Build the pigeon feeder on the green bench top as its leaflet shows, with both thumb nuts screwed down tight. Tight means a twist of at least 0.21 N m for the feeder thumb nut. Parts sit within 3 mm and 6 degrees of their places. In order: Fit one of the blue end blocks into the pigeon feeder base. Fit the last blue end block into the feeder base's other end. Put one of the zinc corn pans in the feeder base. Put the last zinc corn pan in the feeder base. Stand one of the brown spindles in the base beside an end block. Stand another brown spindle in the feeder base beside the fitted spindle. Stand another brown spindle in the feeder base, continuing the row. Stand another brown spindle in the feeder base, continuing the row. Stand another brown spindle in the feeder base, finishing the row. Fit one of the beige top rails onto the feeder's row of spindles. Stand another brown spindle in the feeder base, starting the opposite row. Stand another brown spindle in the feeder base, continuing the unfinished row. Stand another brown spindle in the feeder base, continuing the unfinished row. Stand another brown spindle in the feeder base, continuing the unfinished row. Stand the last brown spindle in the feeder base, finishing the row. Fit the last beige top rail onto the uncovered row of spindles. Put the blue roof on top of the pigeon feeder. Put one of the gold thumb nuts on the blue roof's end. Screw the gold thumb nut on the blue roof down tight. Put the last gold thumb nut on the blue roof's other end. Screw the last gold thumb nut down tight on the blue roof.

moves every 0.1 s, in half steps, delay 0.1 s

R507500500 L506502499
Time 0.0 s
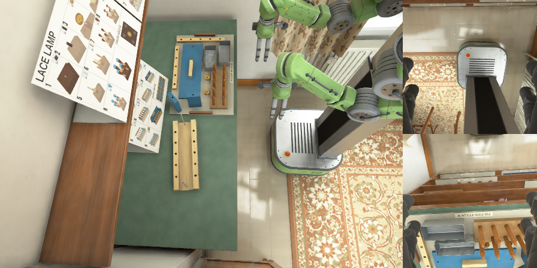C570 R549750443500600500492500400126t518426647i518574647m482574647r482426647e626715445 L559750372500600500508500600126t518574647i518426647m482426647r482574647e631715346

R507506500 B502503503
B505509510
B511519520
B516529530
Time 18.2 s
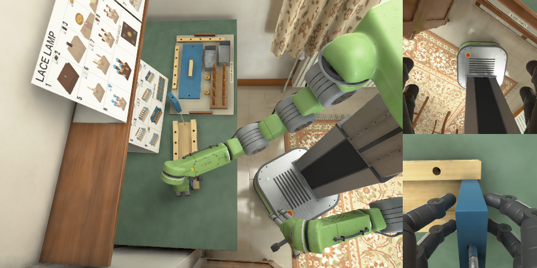C570 R459785291501600499506499400031t518476647i518524647m482524647r482476646e534726324 L556750242500600500454500589126t518574647i518426647m482426647r482574647e632715259

R505480503
R505460503
R508446502
R508440502t500497500i500503500m500503500r500497500
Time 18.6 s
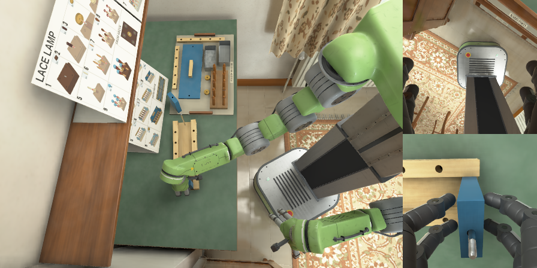C570 R459780291500600498506498400032t518476647i518524647m482524647r482476646e534725324 L556750242500600500454500589126t518574647i518426647m482426647r482574647e632715259

R507434504t500494500i500506500m500506500r500494500
R507428507501504498500
R507428523501510498500
R504434547503518499500
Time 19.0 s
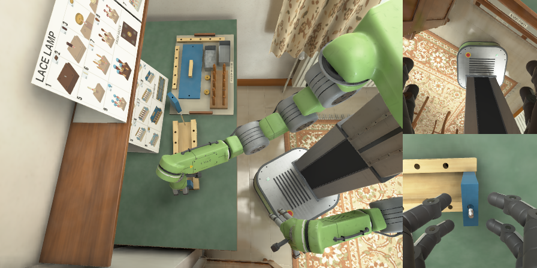C570 R459764292500600498503498400043t518471647i518529647m482529647r482471647e533719324 L556750242500600500454500589126t518574647i518426647m482426647r482574647e632715259

R498448583505526503500
R495462612505532503500
R490478630508536502500
R489488636508536502500
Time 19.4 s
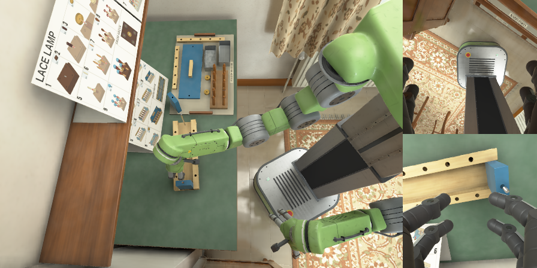C570 R457756308498600501485500401043t518470647i518530647m482530647r482470647e533718330 L556750242500600500454500589126t518574647i518426647m482426647r482574647e632715259

R486498637507536504500
R487502635507534504500
R486504637509534505500
R487504635507534507500
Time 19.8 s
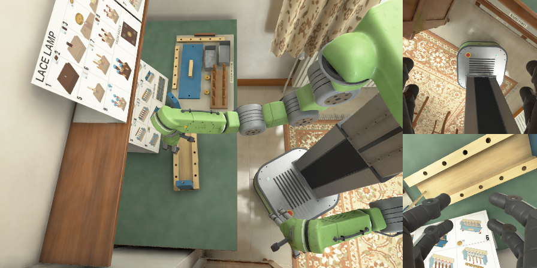C570 R452756339495600506458504409044t518470647i518530647m482530647r482470647e532719343 L556750242500600500454500589126t518574647i518426647m482426647r482574647e632715259

R488508634506534509500
R486512633506534509500
R486516633506534509500
R487520628505534510500
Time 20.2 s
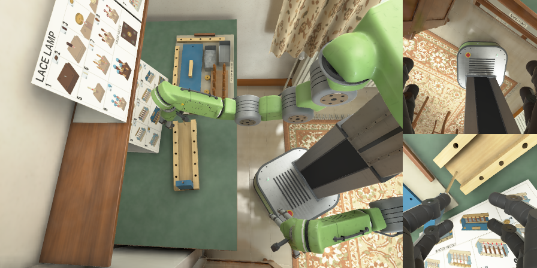C570 R449758363493599511440504420044t518470647i518530647m482530647r482470647e531720350 L556750242500600500454500589126t518574647i518426647m482426647r482574647e632715259

R488526622504532512500
R488526610504530512500
R492520585504524509500
R497514555502516508500
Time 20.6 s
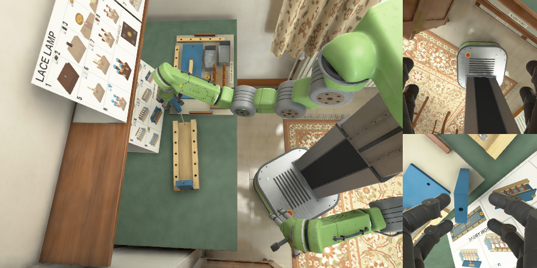C570 R445763388489598515423502436044t518470647i518530647m482530647r482470647e529721360 L556750242500600500454500589126t518574647i518426647m482426647r482574647e632715259

R503506525
Re480458495
R506498499502500501500
hold
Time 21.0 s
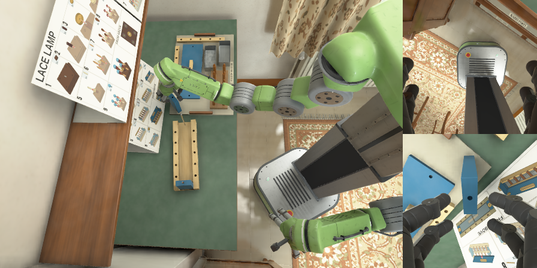C570 R444764393487598516420500439044t518470647i518530647m482530647r482470647e528721363 L556750242500600500454500589126t518574647i518426647m482426647r482574647e632715259

hold
hold
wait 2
R508498498
hold
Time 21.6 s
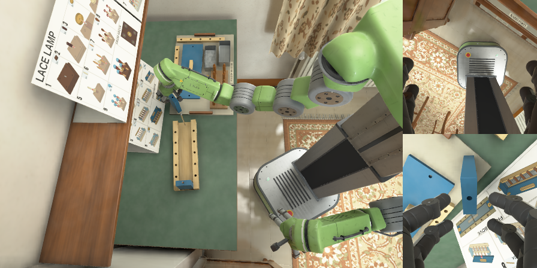C570 R444764393487598517420500440044t518470647i518530647m482530647r482470647e529721363 L556750242500600500454500589126t518574647i518426647m482426647r482574647e632715259

hold
Re476454493
Re476454493
hold
Re476456493
R507508500
R506526499
R506546499
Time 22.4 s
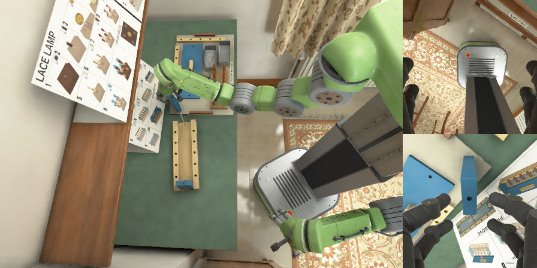C570 R444765393487598517420500440044t518470647i518530647m482530647r482470647e529722363 L556750242500600500454500589126t518574647i518426647m482426647r482574647e632715259

R506558499
R507562500
R507560500
R507550500
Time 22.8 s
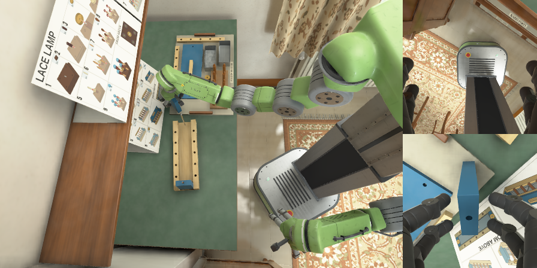C570 R444776393488598516420500440044t518470647i518530647m482530647r482470647e530724363 L556750242500600500454500589126t518574647i518426647m482426647r482574647e632715259

R507536500
R507522500
hold
hold
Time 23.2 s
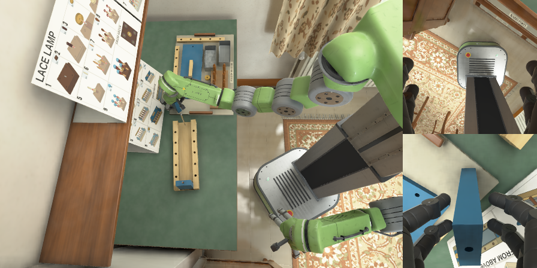C570 R444785393488598517420500440044t518470647i518530647m482530647r482470647e531726362 L556750242500600500454500589126t518574647i518426647m482426647r482574647e632715259

hold
Rt500505500i500495500m500495500r500505500
hold
Rt500505500i500495500m500495500r500505500
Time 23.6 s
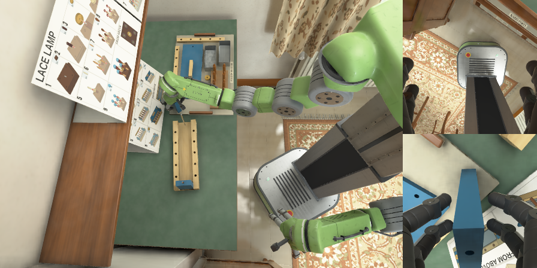C570 R444785393487598517420500440037t518474647i518527647m482527647r482473647e531726362 L556750242500600500454500589126t518574647i518426647m482426647r482574647e632715259

Rt500505500i500495500m500495500r500505500
Rt500505500i500495500m500495500r500505500
Rt500505500i500495500m500495500r500505500
Rt500505500i500495500m500495500r500505500
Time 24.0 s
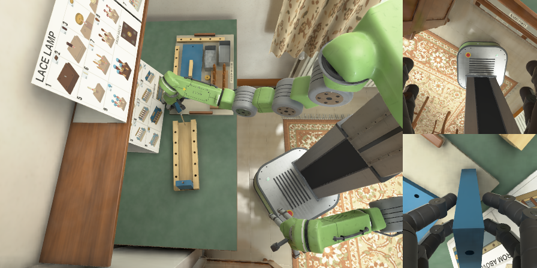C570 R444785393487598517420500440025t518480647i518521647m482521647r482479647e531726362 L556750242500600500454500589126t518574647i518426647m482426647r482574647e632715259

Rt500505500i500495500m500495500r500505500
Rt500505500i500495500m500495500r500505500
Rt500500499i500499500m500494500r500505500
Rt500506498i500491497m500491497r500508497
Rt500516493i500477490m500478490r500521490
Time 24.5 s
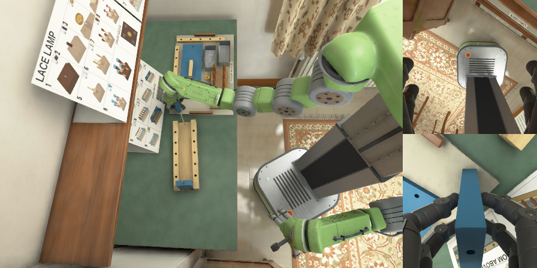C570 R444785393487598517420500439020t518483647i518518647m482517648r482482647e531726362 L556750242500600500454500589126t518574647i518426647m482426647r482574647e632715259

Rt500525488i500466481m500467481r500533481
Rt500526487i500464480m500465479r500535480
R507498500t500525487i500465480
Rm500466480
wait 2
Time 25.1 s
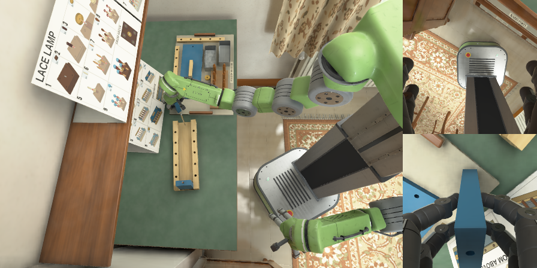C570 R444785393487598517420500440015t519485646i518516646m482516646r482484646e531726362 L556750242500600500454500589126t518574647i518426647m482426647r482574647e632715259

R507486500
R507468500
R510442495500492500500
R515418488499482497500
R523394474499462494500
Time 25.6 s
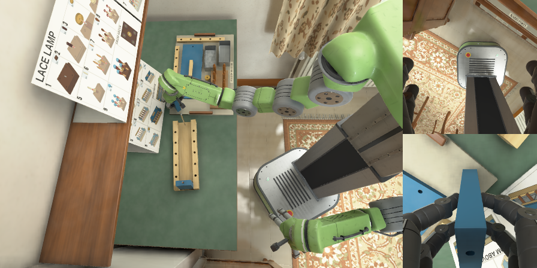C570 R445779392487598516422500438015t519485646i518516646m482516646r482484646e531726362 L556750242500600500454500589126t518574647i518426647m482426647r482574647e632715259

R534382460500444493500
R544382445499426494500
R545392434498416496500
R541422429498418499500
